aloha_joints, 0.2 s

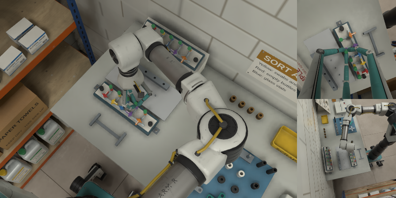R joints 90 20 -104 86 -88 86 127, 475 -16 76, -10 -15 -98, -50 86 -8, 8, tips 0 -11 198, 8 5 199, -10 5 199. Torso joints 486. Base. Camera 191 -249 1006, 32 20 -92, 54 -84 0
[1.568, 0.341, -1.809, 1.504, -1.532, 1.508, 2.210, 0.05, 0.000, -0.011, 0.198, 0.008, 0.005, 0.199, -0.010, 0.005, 0.199, 0.486, 0.000, 0.000, 0.000]

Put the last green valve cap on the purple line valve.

[1.566, 0.350, -1.809, 1.511, -1.534, 1.504, 2.208, 0.00, 0.000, -0.004, 0.196, -0.003, -0.002, 0.194, 0.003, -0.002, 0.194, 0.485, 0.000, 0.000, 0.000]
